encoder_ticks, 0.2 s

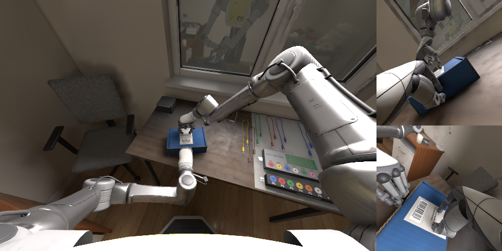R joints 93 29 -133 84 23 17 62, 617 13 90, 1 0 -100, 2 100 0, 16, tips 15 28 134, 16 74 135, 7 47 79, -11 43 71. L joints 27 22 -87 102 -43 -91 100, 497 3 47, 56 3 -83, -83 -5 -56, 0, tips 16 -37 133, 17 -62 134, 7 -47 79, -11 -43 70. Torso joints 770. Base. Head 0 49. Camera 134 0 706, 66 0 -75, 0 -100 0
3102,2379,535,3004,2307,2245,2759,16,15,28,134,16,74,135,7,47,79,-11,43,71,2358,2296,1060,3211,1555,1013,3183,0,16,-37,133,17,-62,134,7,-47,79,-11,-43,70,770,0,0,2048,2047,2602

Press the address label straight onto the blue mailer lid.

3086,2402,555,3062,2291,2197,2747,19,15,27,134,17,75,135,7,47,79,-11,43,71,2359,2297,1061,3212,1556,1014,3183,6,16,-35,135,17,-67,136,7,-47,81,-11,-43,72,769,0,0,2048,2048,2602
